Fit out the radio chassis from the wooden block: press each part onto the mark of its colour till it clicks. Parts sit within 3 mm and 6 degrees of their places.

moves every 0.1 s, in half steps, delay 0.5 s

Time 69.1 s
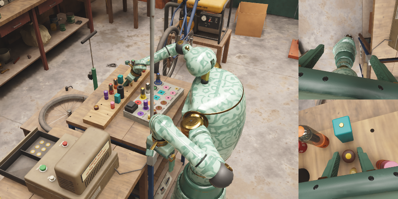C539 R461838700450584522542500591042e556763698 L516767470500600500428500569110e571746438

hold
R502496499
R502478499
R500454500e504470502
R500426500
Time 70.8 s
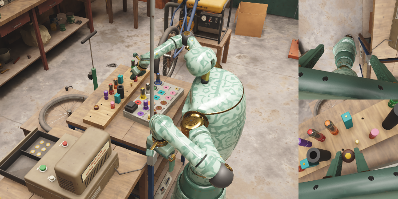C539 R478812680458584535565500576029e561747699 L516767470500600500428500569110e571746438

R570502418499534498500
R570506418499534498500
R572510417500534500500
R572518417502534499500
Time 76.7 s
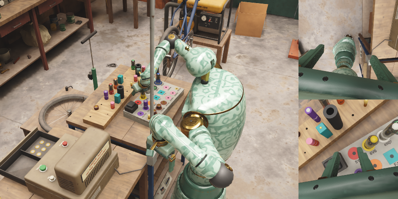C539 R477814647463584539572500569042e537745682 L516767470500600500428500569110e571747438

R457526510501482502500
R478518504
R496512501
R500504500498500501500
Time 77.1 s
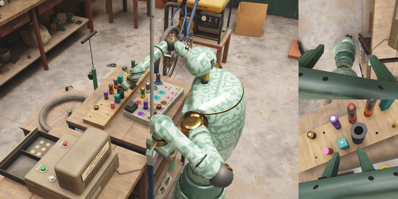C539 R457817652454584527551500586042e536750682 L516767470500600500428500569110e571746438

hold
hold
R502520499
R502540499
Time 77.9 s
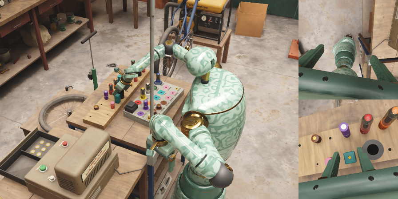C539 R449821654450584522541500591042e534755681 L516767470500600500428500569110e571746438

hold
hold
hold
R500500500500500500460
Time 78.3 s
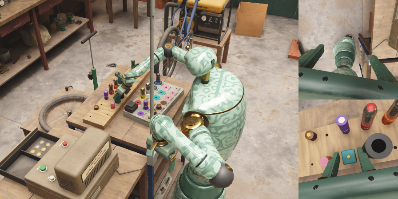C539 R449830653450584522541500591042e533759681 L516767470500600500428500569110e571746438

R500500500500500500460
R500500500500500500460
R501498502500500500490
R503486500500500500490
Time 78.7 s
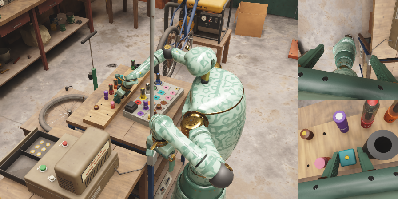C539 R449832653450584522541500591042e533761681 L516767470500600500428500569110e571746438

R502466499500500500490
R502438499
R500412500
R504398499500498500500e515438506
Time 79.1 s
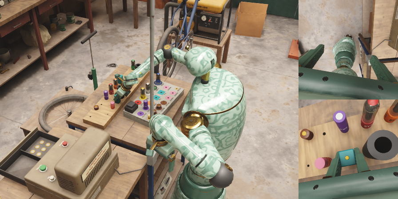C539 R449832654450584522541500591030e533761681 L516767470500600500428500569110e571746438

R511398501500494500500
R526416505500484500500
R547448512500472500500
R561472516500464500500
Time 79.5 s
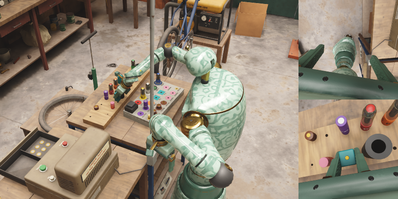C539 R449826654450584522541500591029e534757681 L516767470500600500428500569110e571746438

R563484517499460498500
R565488515499460498500
R565492515500462500500
R565492515500462500500
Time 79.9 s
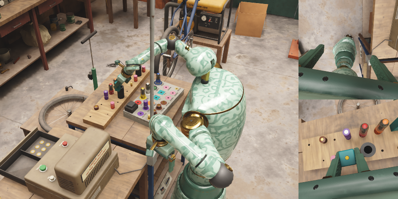C539 R452806654449584520536500593029e539746684 L516767470500600500428500569110e571746438

R567494514500460500500
R567496514499460498500
R566496517499460498500
R566496517500460500500
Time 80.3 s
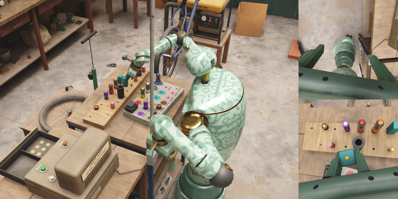C539 R466801658446584504507500600029e559746698 L516767470500600500428500569110e571746438

R568498516498460501500
R569498515497462500500
R568498516499462498500
R568500516500460500500
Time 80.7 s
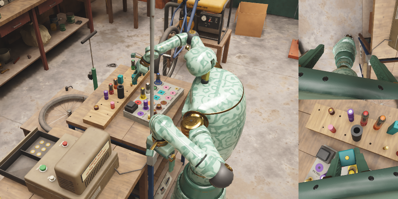C539 R478800661446584490482500598029e571748702 L516767470500600500428500569110e571746438

R568502516500460500500
R571504516500460500500
R569506517500460500500
R569512517499460498500
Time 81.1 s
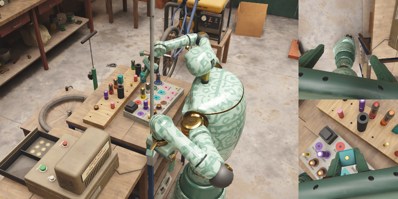C539 R492799664451584475456500590029e587753706 L516767470500600500428500569110e571746438

R569520517500462497500
R555542516500470497500
R527572509
R508582504
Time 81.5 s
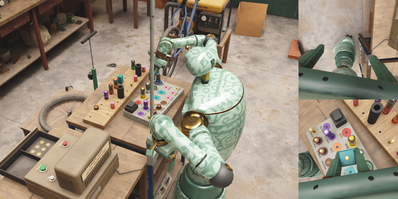C539 R507799668459584463432500574029e600757705 L516767470500600500428500569110e571746438

R501568502
R501542502
R500518500501500502500
R500504500
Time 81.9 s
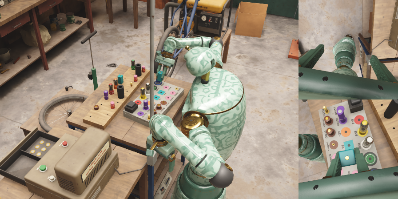C539 R521806672471584453415500553029e609761704 L516767470500600500428500569110e571746438

hold
hold
R501522502
R501544504
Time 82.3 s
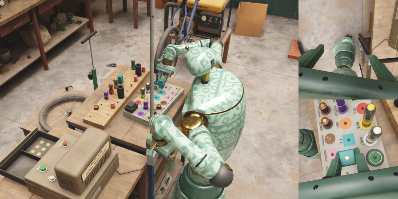C539 R521818672472584453415501552029e609762704 L516767470500600500428500569110e571746438

R501550504
R500540503
R500522500
hold
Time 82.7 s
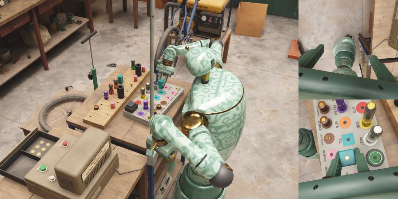C539 R521819672472584454415500552029e609762704 L516767470500600500428500569110e571746438

hold
hold
R499512498
R499520496
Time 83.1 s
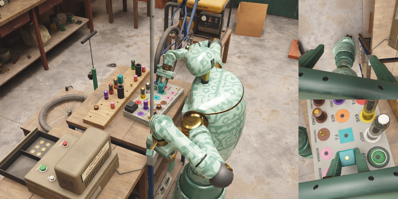C539 R521828672472584453415500552029e607763704 L516767470500600500428500569110e571746438

R499526496
R498528497
R499520498
R500510500
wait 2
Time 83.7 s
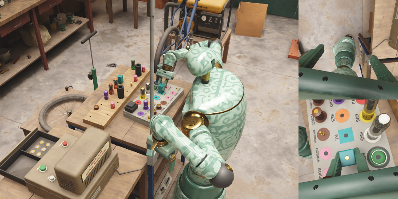C539 R521828672471584454415499552030e607763704 L516767470500600500428500569110e571746438

R499508498
hold
hold
R500500500
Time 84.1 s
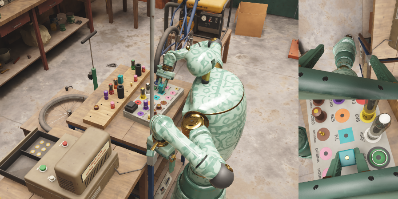C539 R521829672471583453415500552029e607763704 L516767470500600500428500569110e571746438

R501494502
hold
hold
hold
R501494502500500497510
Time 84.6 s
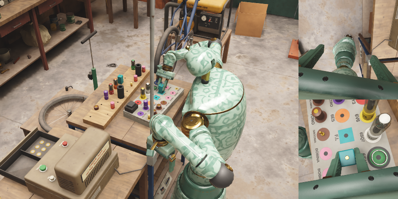C539 R521829672471583453415500552029e607763704 L516767470500600500428500569110e571746438

R501494502500500497509
hold
hold
R500488500
R500466500
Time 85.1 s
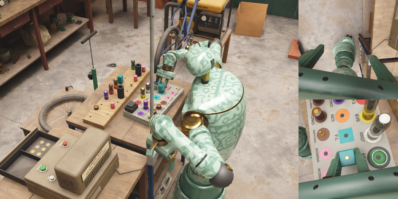C539 R521829672471584453415500552029e607763704 L516767470500600500428500569110e571746438

R496442501500502500500
R484422502500506500500
R461428508500516500500
R428454515500528500500
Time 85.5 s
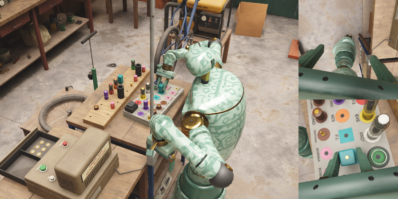C539 R521828673472584453415501552038e607763704 L516767470500600500428500569110e571746438

R405478521500536500503
R397490524500538500500e426482509
R397496524500540500500e422478504
R398496525501540502500
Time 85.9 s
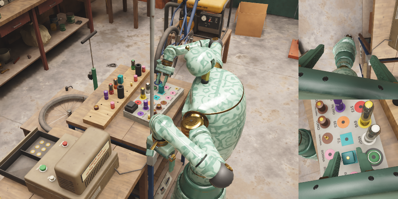C539 R519815673470584455417500555038e607761704 L516767470500600500428500569110e571746438

R398500525501540502500
R398502525501540502500
R401504526500540500500
R401504526501540502500
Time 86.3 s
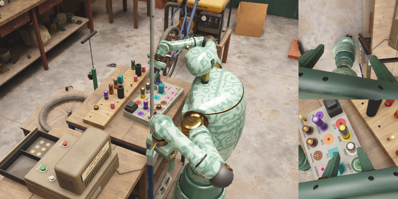C539 R499810677460584463433501574041e592758706 L516767470500600500428500569110e571746438

R401508526501542502500
R400510527501542502500
R404514526501540502500
R410518524503536500500
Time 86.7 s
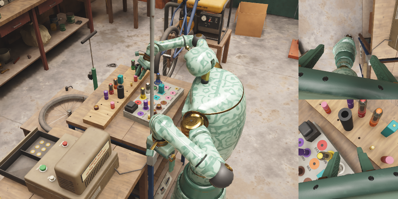C539 R478810682452584476456501590041e575755704 L516767470500600500428500569110e571746438

R426522519503530500500
R448524515501522502500
R470522510501514502500
hold
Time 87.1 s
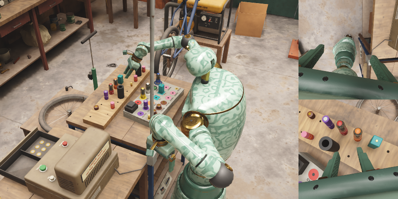C539 R458812687447584490484501599041e557755698 L516767470500600500428500569110e571746438

hold
hold
hold
R500500500
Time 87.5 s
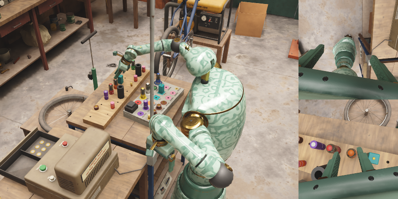C539 R444816690446584501503501600041e545758691 L516767470500600500428500569110e571746438

R500504500
R500524500
R500544500e495518496
R500556500e494524495
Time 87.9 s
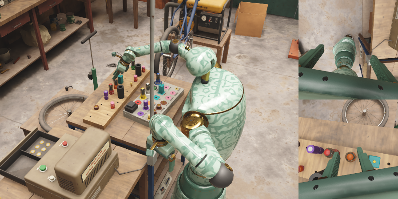C539 R443817691446584502504500600041e545758691 L516767470500600500428500569110e571746438

R501554502e491524495
R501538502
R501520502
R500506500
hold
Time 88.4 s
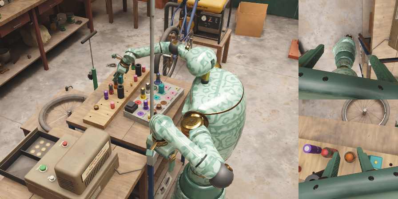C539 R443822691446584502504500600041e544760691 L516767470500600500428500569110e571746438

hold
R500500500500500500460
hold
hold
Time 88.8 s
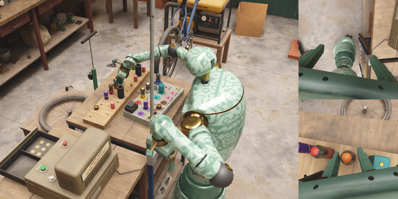C539 R443830691446584502504500600041e543764690 L516767470500600500428500569110e571746438

hold
R502496499
R502476499
R502452499
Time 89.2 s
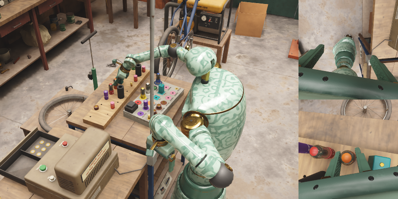C539 R443831691446584502504500600028e543764690 L516767470500600500428500569110e571746438

R502422499
R503404498500498500500
R514400489500494500500
R533412474500490500500
R558436458500482500500
